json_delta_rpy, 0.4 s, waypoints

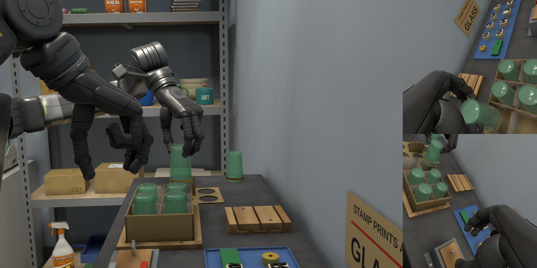R 437 -247 194, 0 0 -100, 81 59 0, 47, tips 15 16 124, 24 78 126, 6 78 126, -10 40 66, -21 39 60. L 523 69 152, 1 1 -100, -74 68 0, 35, tips 15 -21 124, 23 -70 125, 6 -71 125, -10 -42 56, -22 -42 51. Base. Camera 552 -802 328, 2 99 -16, 100 -3 -2

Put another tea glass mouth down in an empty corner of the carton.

{"right": {"position": {"x": 0.0, "y": -0.5, "z": -0.1}, "rotation": {"roll": -0.1, "pitch": -0.2, "yaw": 0.5}, "grip": 0.50, "thumb": {"thumb_x": 0.1, "thumb_y": -0.1, "thumb_z": 0.0}, "index": {"index_x": 0.0, "index_y": 0.1, "index_z": 0.0}, "middle": {"middle_x": 0.0, "middle_y": 0.2, "middle_z": -0.1}, "ring": {"ring_x": -0.1, "ring_y": 0.2, "ring_z": -0.7}, "little": {"little_x": -0.1, "little_y": 0.0, "little_z": -0.1}}, "left": {"position": {"x": -6.4, "y": -5.6, "z": -3.2}, "rotation": {"roll": -0.4, "pitch": 0.5, "yaw": -2.0}, "grip": 0.21, "thumb": {"thumb_x": 0.0, "thumb_y": -17.0, "thumb_z": -4.0}, "index": {"index_x": -1.0, "index_y": 7.1, "index_z": -1.4}, "middle": {"middle_x": 0.2, "middle_y": 8.1, "middle_z": -2.4}, "ring": {"ring_x": 0.0, "ring_y": -1.0, "ring_z": -1.0}, "little": {"little_x": 0.0, "little_y": 0.0, "little_z": -1.0}}, "base": {"forward": 0.0, "left": -0.2, "turn_left": 0.0}}
